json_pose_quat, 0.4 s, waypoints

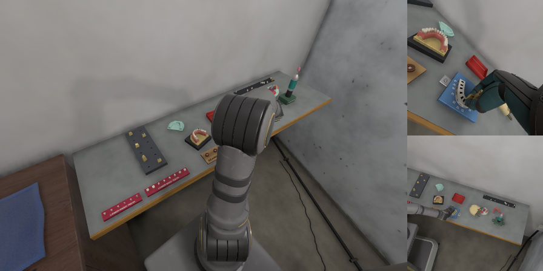R 319 -347 53, 2 0 -100, 97 -25 2, 4, tips 13 27 104, 13 50 105, 6 37 53. Base. Head -39 48. Camera 1 108 608, 52 -43 -74, -63 -78 0
{"arm": {"position": [0.319, -0.347, 0.053], "rotation": [0.004, 0.790, 0.613, 0.007], "gripper": 0.004, "thumb": [0.013, 0.027, 0.104], "index": [0.013, 0.050, 0.105], "middle": [0.006, 0.037, 0.053]}, "base": [0.000, 0.000, 0.000], "head": [-0.682, 0.830]}

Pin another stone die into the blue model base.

{"arm": {"position": [0.319, -0.348, 0.046], "rotation": [0.005, 0.787, 0.617, 0.007], "gripper": 0.000, "thumb": [0.014, 0.034, 0.102], "index": [0.014, 0.043, 0.103]}}
